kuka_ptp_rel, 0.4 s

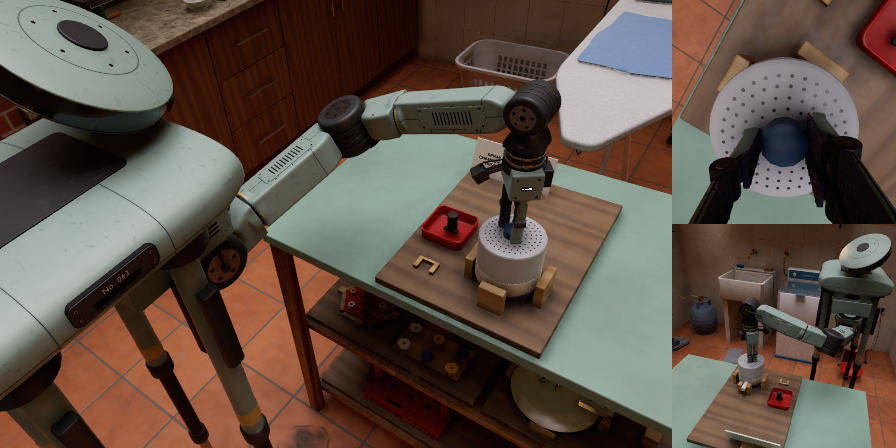R joints 11 106 76 77 77 107 145, 575 -442 999, 0 0 -100, 85 53 0, 35. Torso joints 605. Camera -187 -663 1696, 58 49 -66, 57 -81 -10

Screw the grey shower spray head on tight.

PTP_REL {A1 -0.21, A2 0.30, A3 0.26, A4 0.17, A5 -0.36, A6 -0.34, A7 -6.14}
GRIP(44.2)
